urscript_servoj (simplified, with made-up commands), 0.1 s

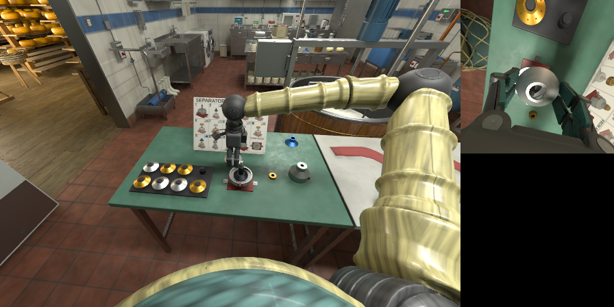R joints 114 50 67 122 101 78 -2, 618 -179 161, 1 1 -100, 93 -36 0, 73. Torso joints 598. Head -16 42. Camera 130 -24 653, 71 -20 -68, -28 -96 0
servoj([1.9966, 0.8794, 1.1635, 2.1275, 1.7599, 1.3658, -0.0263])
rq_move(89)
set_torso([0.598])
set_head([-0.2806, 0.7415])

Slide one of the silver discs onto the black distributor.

servoj([2.0089, 0.9365, 1.1427, 2.1648, 1.7500, 1.3774, -0.0452])
rq_move(106)
